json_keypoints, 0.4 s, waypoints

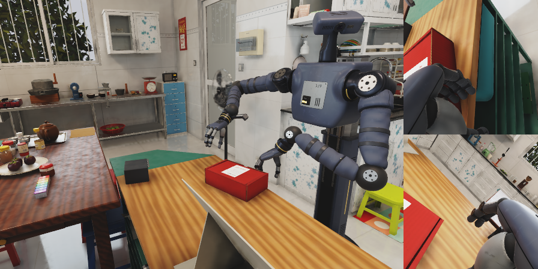R 493 -239 892, 35 14 -93, 86 35 37, 77, tips 15 0 124, 23 93 126, 7 93 125, -10 40 66, -21 39 59. L 322 -33 781, 6 10 -99, -51 86 6, 52, tips 15 -13 125, 21 -80 125, 4 -81 125, -12 -81 122, -27 -82 109. Base. Camera 1054 769 1299, -42 -86 -29, -89 45 -3
{"right": {"points": [451.6, -255.2, 1003.7, 451.5, -255.6, 874.2, 535.1, -221.4, 910.6], "thumb": [14.7, 0.5, 124.3], "index": [23.4, 92.7, 125.6], "middle": [6.5, 93.1, 125.2], "ring": [-9.9, 40.2, 65.9], "little": [-21.3, 39.4, 59.5]}, "left": {"points": [315.2, -45.6, 900.6, 303.7, -2.0, 783.7, 340.6, -64.2, 779.3], "thumb": [15.1, -12.9, 124.6], "index": [21.3, -80.0, 125.4], "middle": [4.0, -80.8, 125.3], "ring": [-12.0, -81.5, 121.8], "little": [-26.8, -82.4, 109.5]}, "base": [0.0, 0.0, 0.000]}

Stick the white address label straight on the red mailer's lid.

{"right": {"points": [451.8, -254.7, 1003.2, 451.4, -255.4, 873.6, 535.6, -221.2, 910.2], "thumb": [14.8, 0.1, 124.3], "index": [23.4, 92.9, 125.5], "ring": [-9.9, 40.5, 65.4], "little": [-21.1, 39.5, 59.6]}, "left": {"points": [344.9, -41.5, 900.3, 333.1, 1.9, 783.3, 370.1, -60.2, 778.9], "thumb": [15.2, -12.9, 124.5], "index": [20.9, -81.4, 125.4], "middle": [4.1, -81.1, 125.8], "ring": [-12.0, -81.3, 121.8], "little": [-28.9, -83.4, 108.5]}, "base": [0.0, 0.0, 0.001]}
